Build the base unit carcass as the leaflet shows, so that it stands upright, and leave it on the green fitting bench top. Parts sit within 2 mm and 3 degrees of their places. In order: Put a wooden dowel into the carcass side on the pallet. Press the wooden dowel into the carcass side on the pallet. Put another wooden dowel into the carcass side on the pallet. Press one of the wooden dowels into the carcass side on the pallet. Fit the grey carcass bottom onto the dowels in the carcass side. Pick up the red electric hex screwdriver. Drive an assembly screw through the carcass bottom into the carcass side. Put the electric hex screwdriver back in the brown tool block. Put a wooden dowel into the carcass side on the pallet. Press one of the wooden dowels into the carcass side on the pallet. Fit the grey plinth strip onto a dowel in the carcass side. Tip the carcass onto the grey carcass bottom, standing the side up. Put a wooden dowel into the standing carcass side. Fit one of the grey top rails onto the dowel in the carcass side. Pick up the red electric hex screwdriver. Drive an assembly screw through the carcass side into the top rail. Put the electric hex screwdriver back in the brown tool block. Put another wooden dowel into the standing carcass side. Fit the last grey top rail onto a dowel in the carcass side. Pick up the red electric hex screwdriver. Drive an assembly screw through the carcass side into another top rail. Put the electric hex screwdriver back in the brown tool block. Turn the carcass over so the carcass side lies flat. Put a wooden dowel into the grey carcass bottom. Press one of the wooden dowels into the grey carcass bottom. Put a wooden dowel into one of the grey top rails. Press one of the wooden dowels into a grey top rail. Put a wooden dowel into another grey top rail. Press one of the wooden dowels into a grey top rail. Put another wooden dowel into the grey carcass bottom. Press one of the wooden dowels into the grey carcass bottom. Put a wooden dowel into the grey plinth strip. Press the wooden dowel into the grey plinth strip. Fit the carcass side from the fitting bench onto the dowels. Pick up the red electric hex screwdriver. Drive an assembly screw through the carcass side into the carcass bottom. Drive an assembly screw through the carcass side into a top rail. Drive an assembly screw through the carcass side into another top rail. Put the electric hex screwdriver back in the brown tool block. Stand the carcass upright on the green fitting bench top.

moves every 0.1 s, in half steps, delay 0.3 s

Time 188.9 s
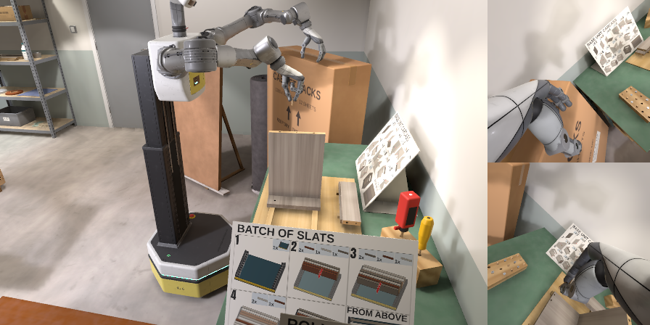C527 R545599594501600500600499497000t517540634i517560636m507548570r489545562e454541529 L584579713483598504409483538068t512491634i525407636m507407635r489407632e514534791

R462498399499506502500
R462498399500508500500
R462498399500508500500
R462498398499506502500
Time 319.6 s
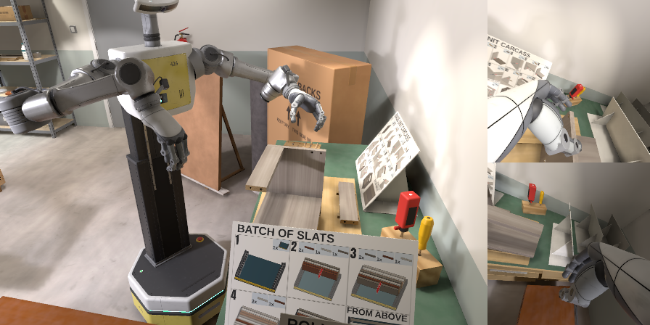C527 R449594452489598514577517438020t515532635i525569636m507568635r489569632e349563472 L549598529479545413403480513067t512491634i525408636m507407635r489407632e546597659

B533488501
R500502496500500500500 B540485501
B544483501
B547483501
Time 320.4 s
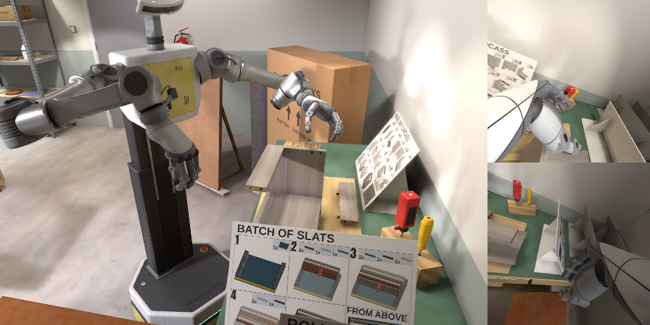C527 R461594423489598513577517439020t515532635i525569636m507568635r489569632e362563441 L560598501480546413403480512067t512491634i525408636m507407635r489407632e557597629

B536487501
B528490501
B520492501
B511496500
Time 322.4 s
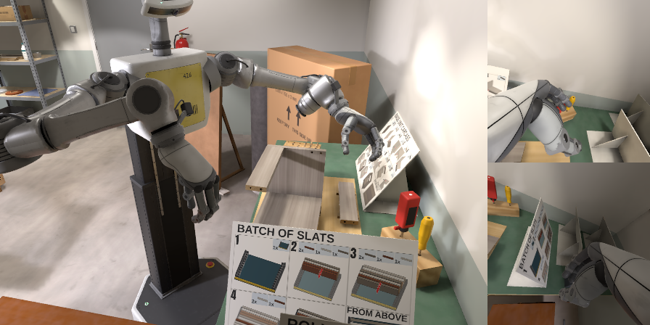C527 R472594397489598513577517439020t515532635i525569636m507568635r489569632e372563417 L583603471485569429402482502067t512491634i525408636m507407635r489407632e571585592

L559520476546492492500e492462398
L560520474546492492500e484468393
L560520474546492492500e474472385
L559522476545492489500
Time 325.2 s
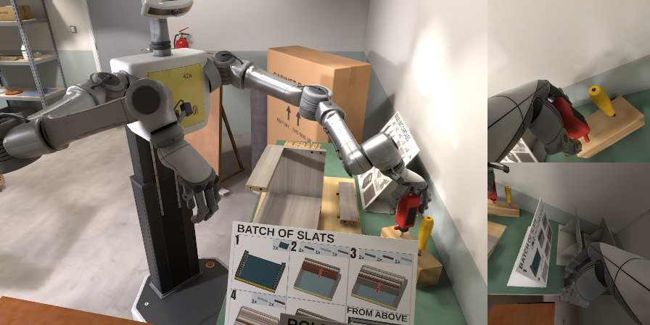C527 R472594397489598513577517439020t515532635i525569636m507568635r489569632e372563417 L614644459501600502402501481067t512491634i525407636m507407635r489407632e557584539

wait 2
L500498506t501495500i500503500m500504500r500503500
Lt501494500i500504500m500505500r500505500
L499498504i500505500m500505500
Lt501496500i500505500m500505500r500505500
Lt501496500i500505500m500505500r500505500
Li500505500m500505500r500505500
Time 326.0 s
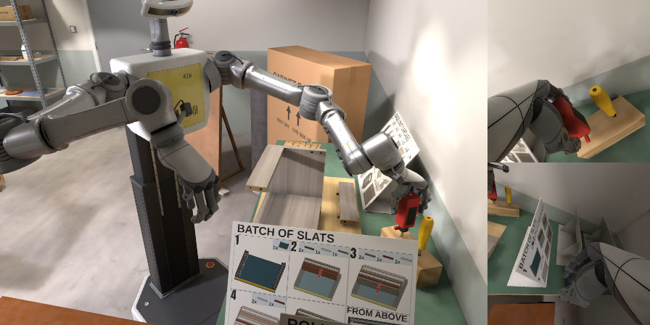C527 R472594397489598513577517439020t515532635i525569636m507568635r489569632e372563417 L614644460501600502402501481058t513486634i525411636m507412635r489411632e557584539

Lt501496500i500505500m500505500r500505500
Lt501496500i500505500m500505500r500505500
Li500506500m500505500r500506500
Lt501496500i500506500m500502500r500506500
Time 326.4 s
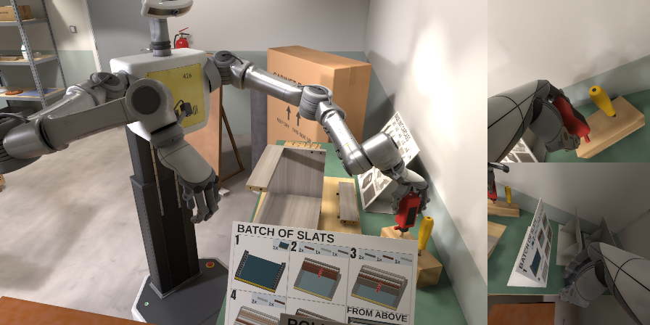C527 R472594397489598513577517439020t515532635i525569636m507568635r489569632e372563417 L614644460501600502402501481048t513482634i525417636m506418635r489417632e557584539

Lt501496500i500501500m500500499r500506500
Lr500506500
Lt500492499i499507499m500504499
Lt502472492i498520495m500510498
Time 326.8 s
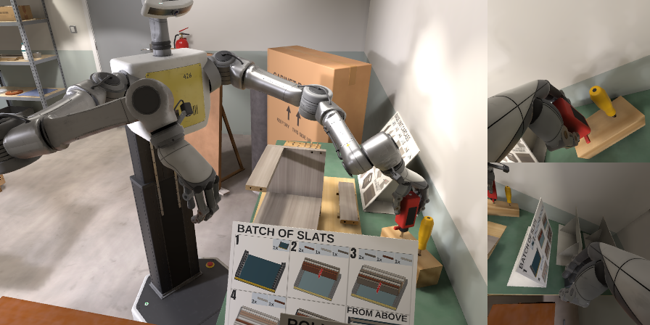C527 R472594397489598513577517439020t515532635i525569636m507568635r489569632e372563417 L614644460501600502402501481040t514478634i525422636m506421635r489424632e557584539

Lt505454481i497531490m500516496r500508497
Lt505456481i498529490r500507498
Lt505455480i498531489m499516495r500508498
Lt505454480r500506499
Lt505453478i496532488m499518494
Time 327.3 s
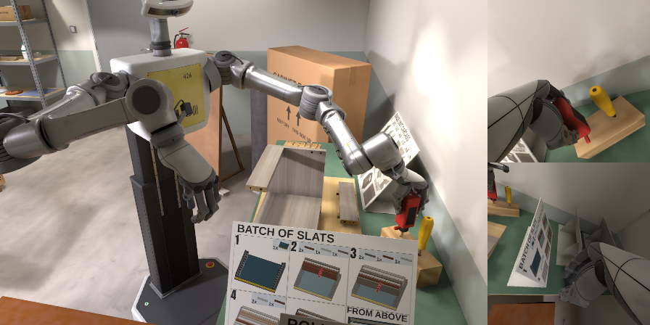C527 R472594397489598513577517439020t515532635i525569636m507568635r489569632e372563417 L614644460501600502402501481036t514474634i524423636m507422635r489429631e557584539

Lt506452478i496533488r500498501
Lt506452477r500496501
Lt506451476i496534487m499519494
L497494503t506450475m498519493r500502499
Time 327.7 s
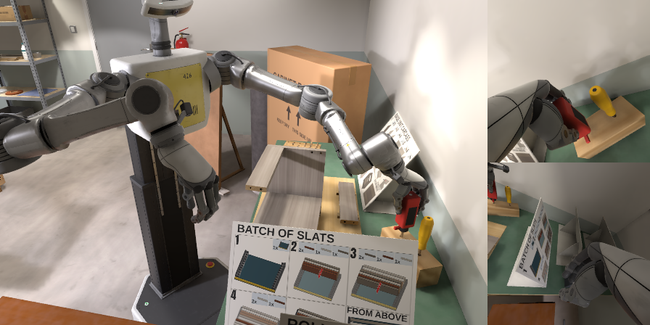C527 R472594397489598513577517439020t515532635i525569636m507568635r489569632e372563417 L614644460501600502402501481035t515474634i526423636m507422635r489433630e557584539

L497470503t506450475r500507498
L499442504t506450475
L499422504t507450474r500501500
L496416505t507450474i496535486r500493502
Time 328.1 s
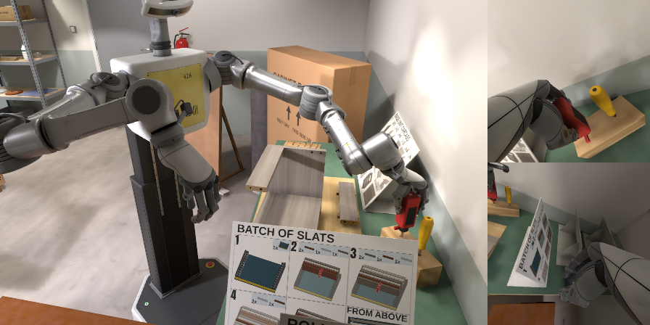C527 R472594397489598513577517439020t515532635i525569636m507568635r489569632e372563417 L614642460501600502402501481035t515474634i525423636m507422635r489433630e557583540

L496418516500506500500t506450474e515458512
L492420525500516500500t506450475m499520493r500497501e526458538
L489422545499530502500t506450475i493533487m498519493r500507498e539464571
L484420563499542502500t507450475r500509497e545462601
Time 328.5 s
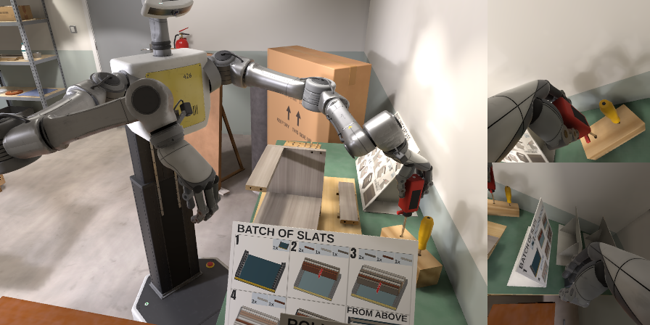C527 R472594397489598513577517439020t515532635i525569636m507568635r489569632e371563417 L614625460501600502401502483035t515474634i529424636m508422635r489430632e561575543

L483420571500546500500t507450475r500503499e539462605
L482428568501544503500t507450475i495534487r500495501e529464593
L485444550501534503500t507450475e517468567
L490460531501522503500t507450475r500497501e510482540
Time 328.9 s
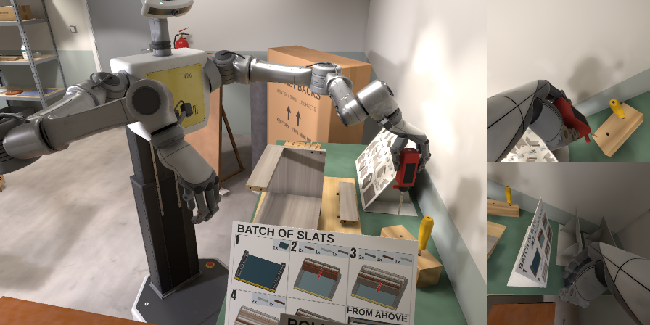C527 R472594397489598513577517439020t515532635i525569636m507568635r489569632e371563417 L611608472503600501401502511035t515474634i526423636m507422635r489436630e570566564

L494478515501512503500t506451475r500501500e504490517
Lt506451475i499536486
Lt506451475r500498501
Lt506451475r501495501
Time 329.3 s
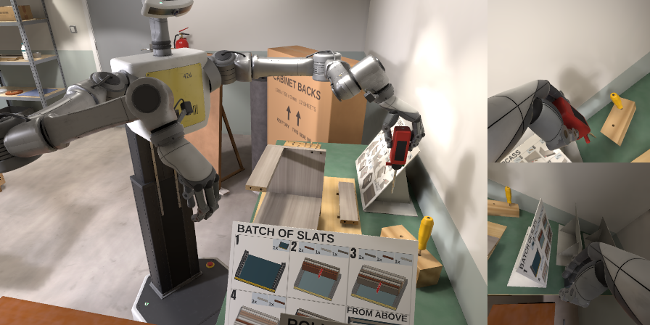C527 R472594397489598513577517439020t515532635i525569636m507568635r489569632e372563417 L609600479501600501405501530035t515474634i523422636m506422635r488434630e573562576

Lt506451475m501519493r501494502
Lt505451476 B497500507
Lt505451476r501496501 B493499519
Lt505451476r501495501 B488498531
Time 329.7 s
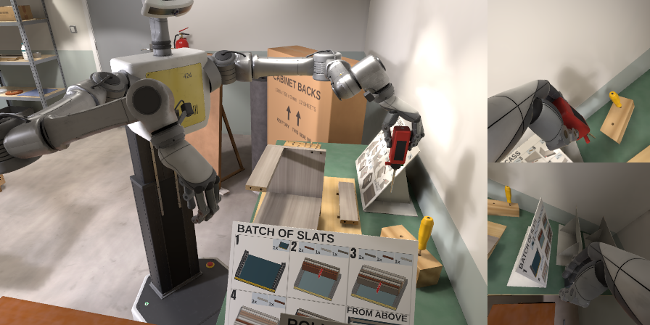C527 R472594397489598513577517439020t515532635i525569636m507568635r489569632e372563417 L609600479501600501405501530035t515473633i519422636m505422635r488435630e573561576

L499494508498500499500t505451476 B483498543
Lt504451476r501498501 B479498553
Lt504451476 B476497562
Lt504451476 B474496568
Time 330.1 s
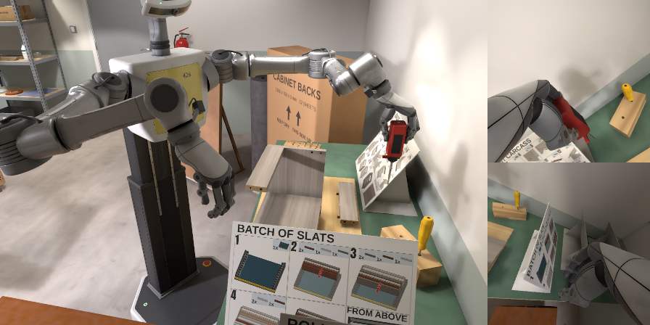C527 R483594405488598512583517446020t515532635i525569636m507568635r489569632e381563417 L612600500501600501402501521035t515473634i519422636m505422635r488435630e567561594

Lt504451476r501496501 B472495573
Lt503451476r501495502 B471495574
Lt503451476 B472496573
Lt503451476r501496501 B473497570
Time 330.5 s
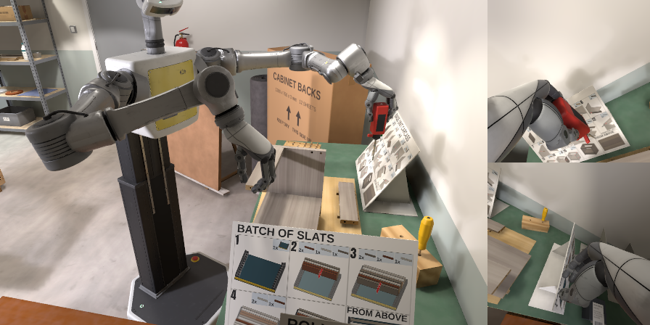C527 R506594430485598509592517464020t515532635i525569636m507568635r489569632e404563419 L613600549501600501400501501035t515473634i519422636m505422635r488435630e550561631

Lt502451476r501494502 B475497564
Lt502451476 B479497555
Lt502451476r501495501 B483497545
Lt501451476 B487498533
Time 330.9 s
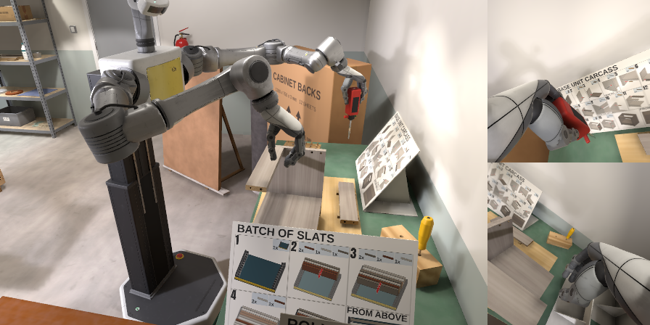C527 R523594459483598506597517485020t515532635i525569636m507568635r489569632e426563427 L603600598501600501402501479035t515473634i519422636m505422635r488435630e524561664

Lt501451476 B492499521
Lt501451476r501498501
Lt501451476i502537486r501499501
Lt500451476r501498501
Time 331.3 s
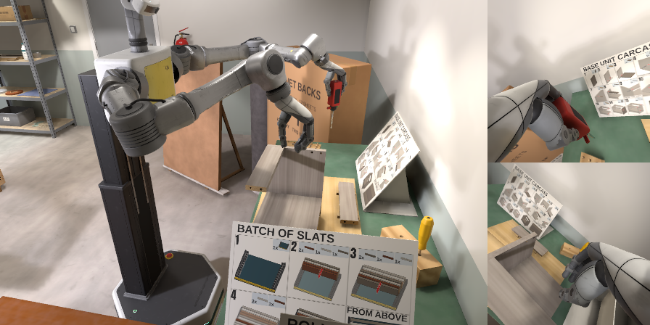C527 R530594475483598504598517495020t515532635i525569636m507568635r489569632e437563432 L594600621501600501405501469035t515473634i519422636m505422635r488435630e508562679

Lt500451476i499535487r500496501
Lt500450476i492528490m498520492r500497501
Lt501450475i493529489r500501500
Lt501451476i498533487r500504499
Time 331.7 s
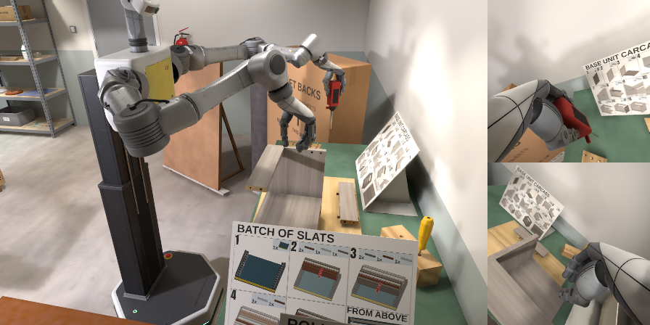C527 R530594474483598504598517495020t515532635i525569636m507568635r489569632e437563433 L594600621500600501405501469035t515474634i529424636m508422635r489433631e508562679

Lt500451476i496532488r500502499
Lt501450476i495531488r500497501
Lt501450476
L492496503500502500500t501451476i496532488r500499500
